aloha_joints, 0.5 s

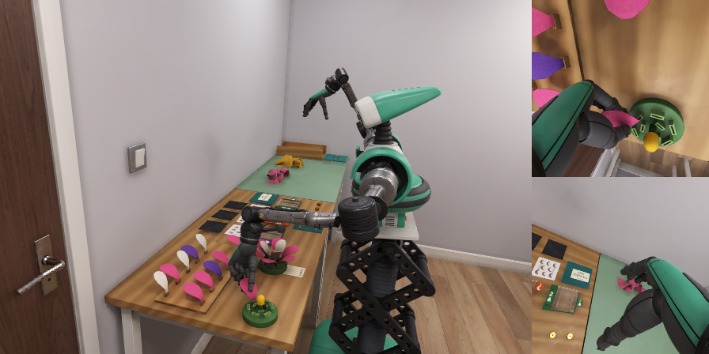R joints 135 79 -70 115 -89 115 -133, 352 -358 481, 1 0 -100, 96 -29 1, 96, tips 15 -12 123, 21 106 124, 4 106 125, -13 107 122, -28 104 102. L joints 60 83 -69 106 63 -81 -24, 384 501 59, -34 70 -62, -56 38 74, 0, tips 15 -37 124, 24 -51 126, 7 -52 125, -10 -43 56, -22 -42 51. Torso joints 252. Base. Camera 111 1362 695, 25 -92 -30, -96 -28 5
[1.050, 1.454, -1.200, 1.843, 1.092, -1.421, -0.412, 0.00, 0.015, -0.037, 0.124, 0.024, -0.051, 0.126, 0.007, -0.052, 0.125, -0.010, -0.043, 0.056, -0.022, -0.042, 0.051, 2.353, 1.384, -1.227, 1.999, -1.557, 2.014, -2.314, 1.00, 0.015, -0.012, 0.123, 0.021, 0.106, 0.124, 0.004, 0.106, 0.125, -0.013, 0.107, 0.122, -0.028, 0.104, 0.102, 0.252, 0.000, 0.000, 0.000]

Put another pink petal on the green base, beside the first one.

[1.049, 1.455, -1.200, 1.843, 1.093, -1.420, -0.412, 0.19, 0.015, -0.028, 0.124, 0.023, -0.065, 0.126, 0.007, -0.065, 0.125, -0.010, -0.042, 0.058, -0.021, -0.041, 0.051, 2.353, 1.384, -1.227, 1.999, -1.557, 2.014, -2.315, 1.00, 0.015, -0.012, 0.123, 0.021, 0.106, 0.124, 0.004, 0.106, 0.125, -0.013, 0.107, 0.122, -0.028, 0.104, 0.102, 0.252, 0.000, 0.000, 0.000]
